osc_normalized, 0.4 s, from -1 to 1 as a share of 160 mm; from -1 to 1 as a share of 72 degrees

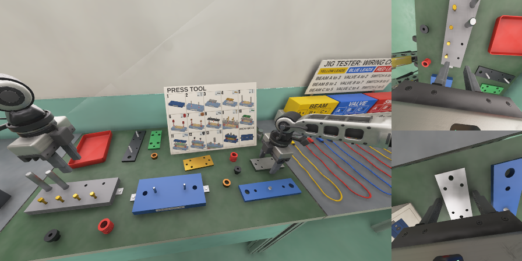R 451 -347 15, 0 0 -100, -100 -3 0, 74. L 403 321 166, 0 -1 -100, 100 2 0, 34. Base. Camera 125 -9 476, 78 -8 -62, -10 -99 0

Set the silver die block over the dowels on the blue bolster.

[0.000, 0.000, 0.000, 0.000, 0.000, 0.000, -0.35, 0.058, 0.529, 0.050, 0.000, 0.000, 0.000, 0.37, 0.000, 0.000, 0.000]
